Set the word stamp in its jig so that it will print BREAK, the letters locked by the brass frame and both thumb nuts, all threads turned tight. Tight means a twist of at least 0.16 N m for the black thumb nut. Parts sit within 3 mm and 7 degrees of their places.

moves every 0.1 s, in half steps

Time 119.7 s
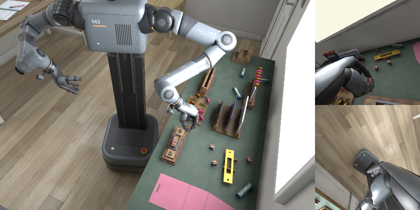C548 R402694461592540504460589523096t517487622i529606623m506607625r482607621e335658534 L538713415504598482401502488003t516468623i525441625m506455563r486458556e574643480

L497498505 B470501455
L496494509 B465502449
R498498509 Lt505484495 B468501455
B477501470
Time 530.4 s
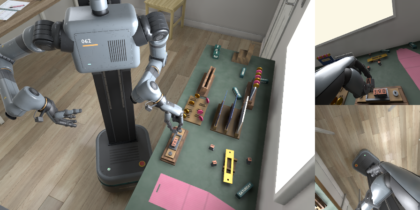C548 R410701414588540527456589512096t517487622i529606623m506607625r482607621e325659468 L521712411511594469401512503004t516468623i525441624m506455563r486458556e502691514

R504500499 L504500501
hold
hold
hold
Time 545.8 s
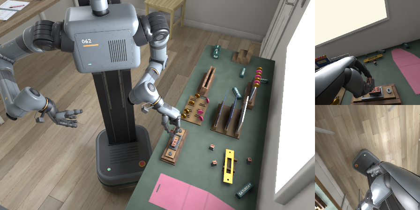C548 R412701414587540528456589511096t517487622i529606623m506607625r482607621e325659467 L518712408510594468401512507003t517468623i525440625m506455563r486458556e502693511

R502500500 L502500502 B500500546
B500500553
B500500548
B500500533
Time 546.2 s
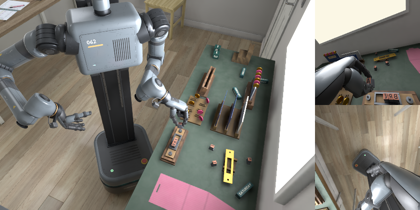C548 R423701410582540540455589505096t517487622i529606623m506607625r482607621e329659450 L529712420514594470401512492003t517468623i525440625m506455563r486458556e498693520

B500500513
L498498498
hold
hold
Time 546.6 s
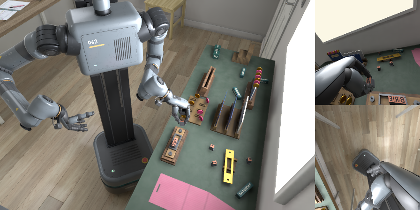C548 R424701410581540542455589504096t517487622i529606623m506607625r482607621e330659447 L530712422515594470401512490003t517468623i525440625m506455563r486458556e497693521

hold
hold
hold
L506498509500496500500
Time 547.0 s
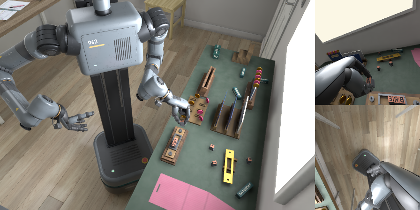C548 R424701410582540542455589504096t517487622i529606623m506607625r482607621e330659447 L530712422515594470401512490003t517468623i525440625m506455563r486458556e497693521

L513496520500494500500
L516500525500494500500
L514504524500494500500
L509502514500494498500
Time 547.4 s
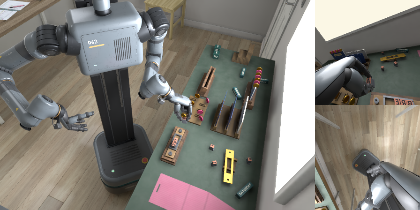C548 R424701410582540542455589504096t517487622i529606623m506607625r482607621e330659447 L533712427516594471402512486003t517468623i525440625m506455563r486458556e496691524

hold
hold
hold
B500500498
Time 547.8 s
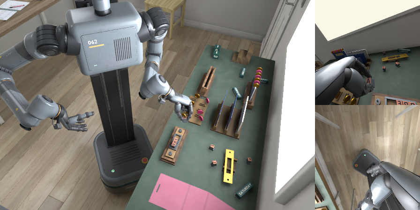C548 R424701410582540542455589504096t517487622i529606623m506607625r482607621e330659447 L534712427517594471402513484003t517468623i525440625m506455563r486458556e496691524

B500500489
B500500471
R498500500 L498500498 B500500454
B500500447
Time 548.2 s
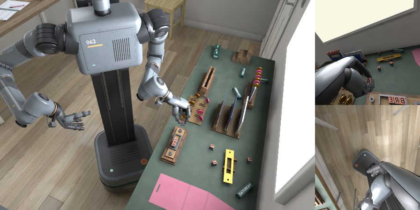C548 R419701411584540536455589507096t517487622i529606623m506607625r482607621e327659456 L529712420515594470401513492003t517468623i525440625m506455563r486458556e499691520

B500500453
B500500469
B500500488
R504500499 L504500501
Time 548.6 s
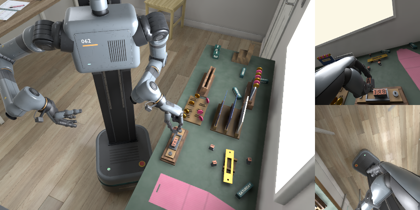C548 R411701414588540527456589512096t517487622i529606623m506607625r482607621e325659468 L522712412512594469401513502003t517468623i525440625m506455563r486458556e502691514

hold
hold
hold
hold
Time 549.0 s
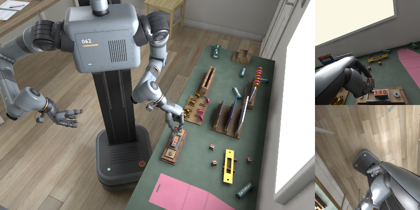C548 R411701414588540527456589512096t517487622i529606623m506607625r482607621e325659467 L522712412512594469401513501003t517468623i525440625m506455563r486458556e502691514

hold
L492498492500504502500
L483496481502506502500
L481500478500508500500
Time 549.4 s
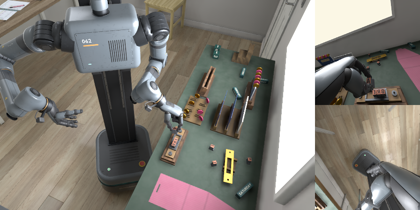C548 R411701414588540527456589511096t517487622i529606623m506607625r482607621e325659467 L521711410511595469401512504003t517468623i525440625m506455563r486458556e501692512

L481504480498508500500
L489502488
L497500497
hold
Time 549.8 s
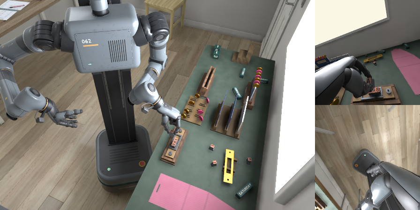C548 R411701414588540527456589512096t517487622i529606623m506607625r482607621e325659467 L518712407509594468401512507003t517468623i525440625m506455563r486458556e501693510

hold
B500500505
B500500519
L500500502 B500500538
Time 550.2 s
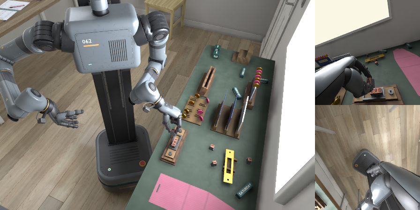C548 R413701413587540530456589510096t517487622i529606623m506607625r482607621e325659465 L520712410511594468401512504003t517468623i525440625m506455563r486458556e501693511

L502500502 B500500551
R504500499 B500500552
B500500540
B500500521
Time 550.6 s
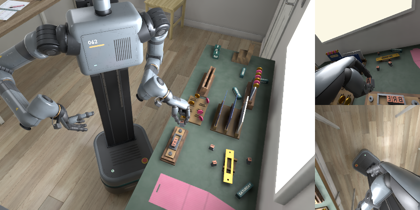C548 R425701410581540542455589504096t517487622i529606623m506607625r482607621e329659448 L531712422515594470401512490003t517468623i525440625m506455563r486458556e496693520

hold
R496500501 L496498499
L498500498
hold
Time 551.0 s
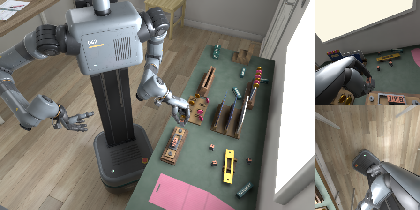C548 R424701410582540542455589504096t517487622i529606623m506607625r482607621e330659447 L530712422515594470401512490003t517468623i525440625m506455563r486458556e496693520

hold
hold
hold
L507498511500498500500
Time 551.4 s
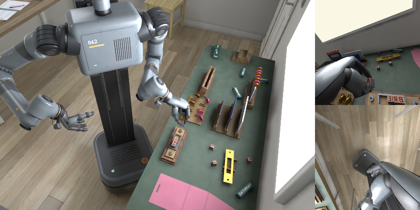C548 R424701410582540542455589504096t517487622i529606623m506607625r482607621e330659448 L530712422515594470401512490003t517468623i525440625m506455563r486458556e496693520

L513496520500494500500
L516500525500492500500
L516502525500492500500
L509502514
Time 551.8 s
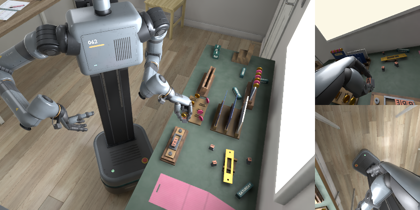C548 R424701410582540542455589504096t517487622i529606623m506607625r482607621e330659448 L534712427516594471402512485003t517468623i525440625m506455563r486458556e495691524

hold
L500500500
hold
B500500498
B500500489
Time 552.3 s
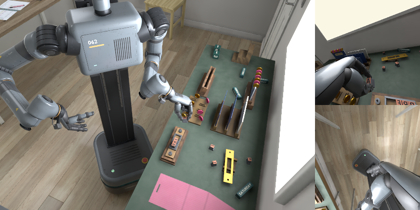C548 R424701410582540542455589504096t517487622i529606623m506607625r482607621e330659448 L534712427516594471402512485003t517468623i525440625m506455563r486458556e495691524

B500500471
R498500500 L498500498 B500500454
B500500447
B500500453
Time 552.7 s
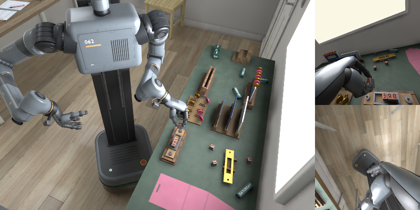C548 R415701412586540532455589509096t517487622i529606623m506607625r482607621e326659461 L526712417513594469401512496003t517468623i525440625m506455563r486458556e499691518

B500500468
B500500487
R504500499 L504500501
hold
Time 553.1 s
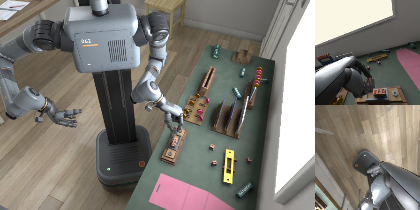C548 R411701414588540527456589512096t517487622i529606623m506607625r482607621e325659468 L522712412511594468401512502003t517468623i525440625m506455563r486458556e501691514

hold
hold
hold
hold
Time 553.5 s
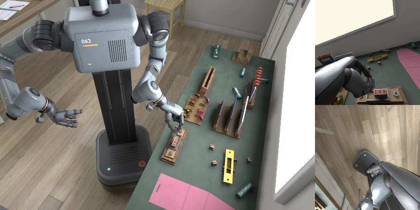C548 R411701414588540527456589512096t517487622i529606623m506607625r482607621e325659468 L522712412511594468401512502003t517468623i525440625m506455563r486458556e501691514

L492498492500504500500
L484496483502506500500
L481500478502506500500
L483504479500508500500
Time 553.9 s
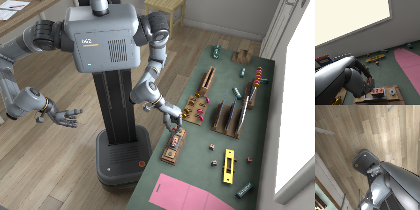C548 R411701414588540527456589512096t517487622i529606623m506607625r482607621e325659468 L519711409510595469401512505003t517468623i525440625m506455563r486458556e501692511

L489502488
hold
hold
hold
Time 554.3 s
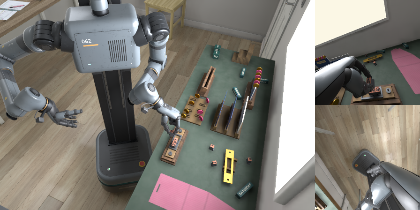C548 R411701414588540527456589512096t517487622i529606623m506607625r482607621e325659468 L518712407509594468401512508003t517468623i525440625m506455563r486458556e501693510

B500500501
B500500512
B500500529
R502500500 B500500547
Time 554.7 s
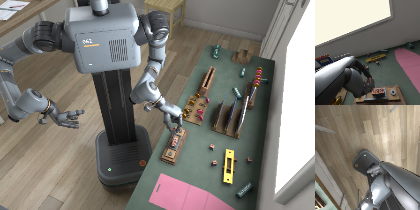C548 R415701412586540532456589509096t517487622i529606623m506607625r482607621e326659464 L522712412511594469401513503003t517468623i525440625m506455563r486458556e500693512

B500500553
L502500502 B500500548
B500500532
L498500500
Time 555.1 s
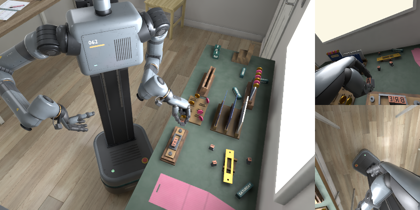C548 R425701410581540543455589504096t517487622i529606623m506607625r482607621e330659447 L531712423515594471401512490003t517468623i525440625m506455563r486458556e496693521

L498500498
hold
hold
hold
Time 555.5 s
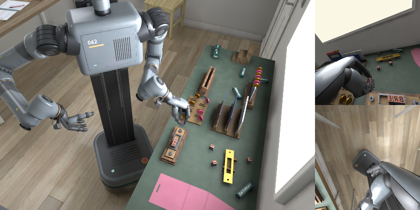C548 R424701410582540542455589504096t517487622i529606623m506607625r482607621e330659448 L530712422515594470401512491003t517468623i525440625m506455563r486458556e496693520

hold
hold
L500500502
L507498511500496500500
L513496520500494500500
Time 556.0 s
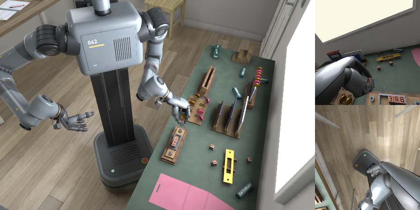C548 R424701410582540542455589504096t517487622i529606623m506607625r482607621e330659448 L531712423515594471401512490003t517468623i525440625m506455563r486458556e495693521

L516498523500494500500
L516502523500492498500
L509504514
hold
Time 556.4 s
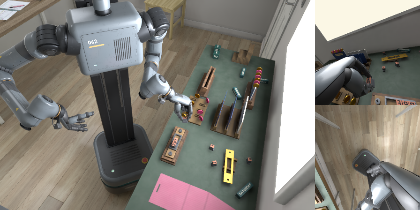C548 R424701410582540542455589504096t517487622i529606623m506607625r482607621e330659448 L534712427517594471402513485003t517468623i525440625m506455563r486458556e495691524

L500500500
hold
Lt503485495i499517493 B500500498
B500500488
B500500471
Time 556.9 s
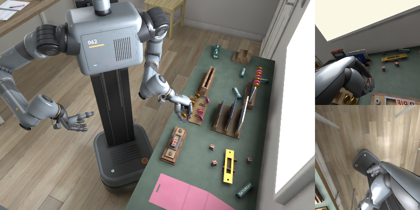C548 R423701410582540541455589504096t517487622i529606623m506607625r482607621e329659449 L533712426517594471402513486003t516468623i525441625m506455563r486458556e495691524

R498500500 L498500498 B500500454
B500500448
B500500454
B500500469
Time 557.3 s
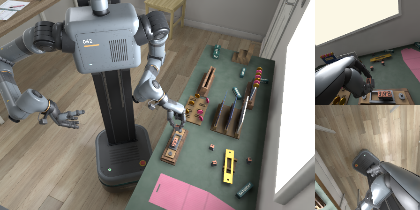C548 R412701413587540529456589511096t517487622i529606623m506607625r482607621e325659465 L523712414513594469401513500003t516468623i525441625m506455563r486458556e500691516

B500500488
R504500499 L504500501
hold
hold
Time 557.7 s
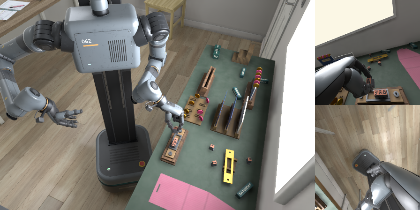C548 R411701414588540527456589512096t517487622i529606623m506607625r482607621e325659468 L522712412512594469401513502003t516468623i525441625m506455563r486458556e501691514

hold
hold
hold
L500500498
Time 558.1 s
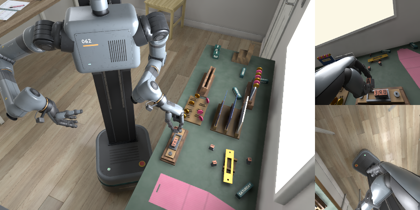C548 R411701414588540527456589512096t517487622i529606623m506607625r482607621e325659467 L522712412512594469401513502003t516468623i525441625m506455563r486458556e501691515

L492498492500504502500
L484496483502506502500
L481498478500508500500
L481502480498508500500e517506484
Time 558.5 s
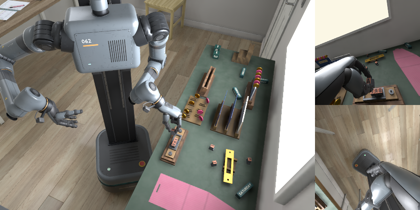C548 R411701414588540527456589512096t517487622i529606623m506607625r482607621e325659467 L519711408510594468401512507003t516468623i525441625m506455563r486458556e500692512

L489504488e520504489
L497502497
hold
hold
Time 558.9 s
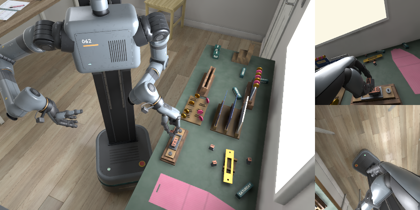C548 R411701414588540527456589512096t517487622i529606623m506607625r482607621e325659467 L518712407509594468401512508003t516468623i525441625m506455563r486458556e503693510

B500500502
B500500511
B500500529
R502500500 L502500502 B500500546
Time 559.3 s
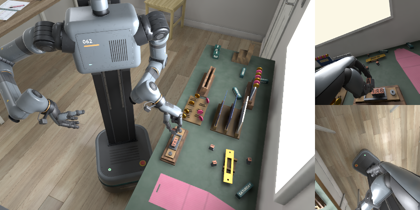C548 R415701412586540532456589509096t517487622i529606623m506607625r482607621e326659463 L522712412511594469401512502003t516468623i525441625m506455563r486458556e502693512

B500500553
B500500547
B500500531
B500500511
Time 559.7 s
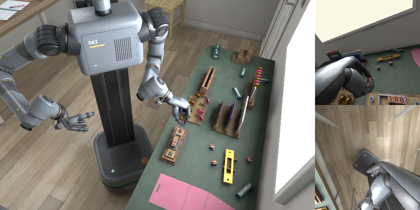C548 R425701410581540542455589504096t517487622i529606623m506607625r482607621e330659447 L531712423514594470401512490003t516468623i525441625m506455563r486458556e498693521

hold
hold
hold
hold
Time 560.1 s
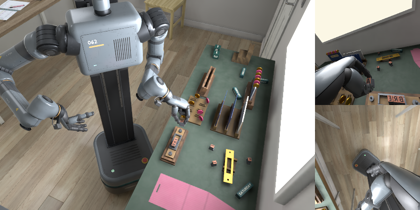C548 R424701410582540542455589504096t517487622i529606623m506607625r482607621e330659448 L530712422514594470401512491003t516468623i525441625m506455563r486458556e498693521

hold
hold
L500500502
L507498511500496500500
L513496520502494500500
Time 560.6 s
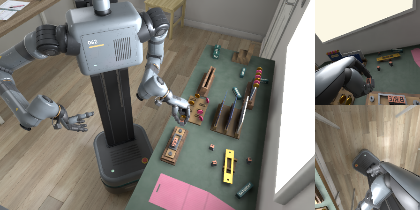C548 R424701410582540542455589504096t517487622i529606623m506607625r482607621e330659448 L531712423515594470401512490003t516468623i525441625m506455563r486458556e497692521

L516500523502492500500
L516504523500492500500t505484495
L509502514
hold
